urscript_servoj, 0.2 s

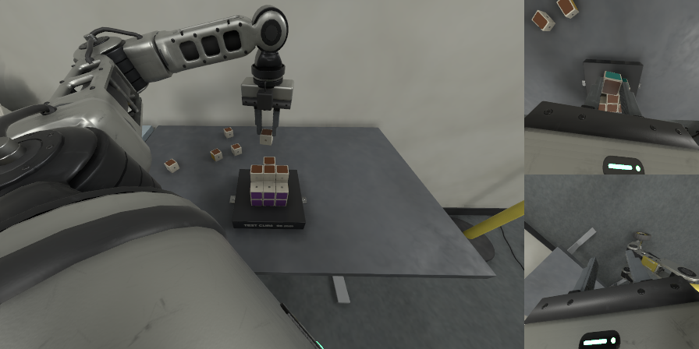R joints 121 78 -105 122 104 -100 -66, 339 -325 1011, 0 0 -100, -94 -34 0, 51. L joints 99 73 -87 111 96 -99 74, 388 338 988, 1 0 -100, 57 -82 0, 30. Torso joints 375. Base. Head 46 47. Camera 96 57 1248, 48 49 -73, 72 -70 0
servoj([2.1112, 1.3552, -1.8319, 2.1262, 1.8065, -1.7395, -1.1457]) # right
rq_move(138) # right
servoj([1.7211, 1.2762, -1.5154, 1.9460, 1.6813, -1.7345, 1.2882]) # left
rq_move(185) # left
set_torso([0.375])
set_base([0.000, 0.000, 0.0000])
set_head([0.7977, 0.8206])

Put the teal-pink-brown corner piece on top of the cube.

servoj([1.7360, 1.3673, -1.4814, 2.1327, 1.7298, -1.7606, 1.5210]) # left
rq_move(208) # left
set_base([0.000, 0.000, -0.0003])
